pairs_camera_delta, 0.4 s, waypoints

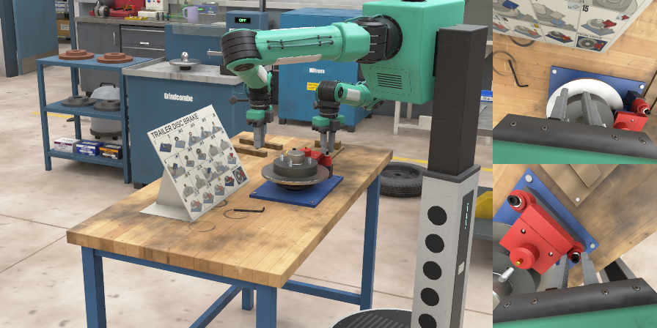R 284 -51 2448, -1 96 29, 84 -15 52, 21. L 44 -70 2324, 0 95 31, 41 -28 87, 24. Base. Camera 806, 0 -95 -30

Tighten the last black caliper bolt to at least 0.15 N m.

R: position x=+0 y=-2 z=-1 rotation rx=-0.4 ry=-22.7 rz=-6.8 grip=+5 | base forward=+0 left=+0 turn_left=+0.0
